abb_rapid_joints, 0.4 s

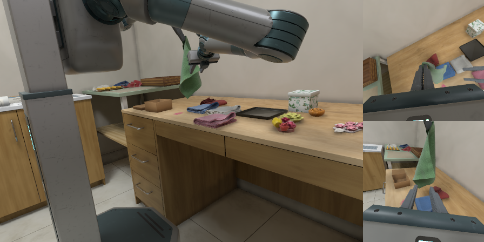R joints 52 53 -69 135 43 -34 26, 526 -33 952, 44 82 -38, 88 -47 0, 40. L joints 105 38 -80 126 74 -95 68, 598 135 1126, 59 -3 -80, -26 -95 -16, 3. Torso joints 667. Base. Camera -209 -832 962, 59 77 -23, 78 -62 -9
T_ROB_R: MoveAbsJ [51.8,52.6,-68.6,134.8,42.5,-33.6,25.9], vmax, fine, tool0;
T_ROB_R: g_MoveTo 39.9;
T_ROB_L: MoveAbsJ [104.7,37.6,-80.2,126.3,73.8,-95.4,68.3], vmax, fine, tool0;
T_ROB_L: g_MoveTo 3.3;
Set_torso [667.3];
Set_base [0.0,0.0,0.0];

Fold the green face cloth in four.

T_ROB_L: MoveAbsJ [104.7,37.6,-80.2,126.3,73.8,-95.5,68.4], vmax, fine, tool0;
T_ROB_L: g_MoveTo 3.7;
